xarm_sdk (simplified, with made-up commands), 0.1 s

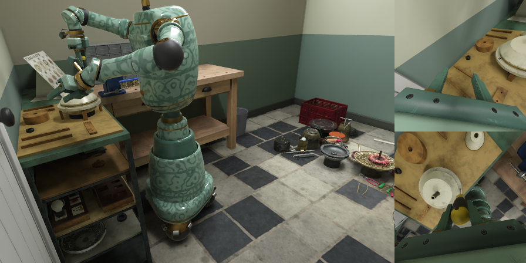R 392 -124 1067, 1 -1 -100, -55 -83 0, 32. L 525 192 994, 71 -53 -47, -71 -58 -41, 56. Base. Camera 487 1224 1237, -42 -80 -42, -87 49 -5
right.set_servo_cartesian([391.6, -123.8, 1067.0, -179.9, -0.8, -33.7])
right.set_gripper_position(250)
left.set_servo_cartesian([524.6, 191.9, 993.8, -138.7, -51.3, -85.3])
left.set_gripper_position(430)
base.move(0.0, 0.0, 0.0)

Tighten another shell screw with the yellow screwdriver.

right.set_servo_cartesian([391.6, -123.2, 1069.1, -180.0, -1.0, -33.8])
right.set_gripper_position(0)
left.set_servo_cartesian([524.7, 192.1, 993.4, -138.5, -51.3, -85.3])
base.move(-0.1, 0.0, 0.0)
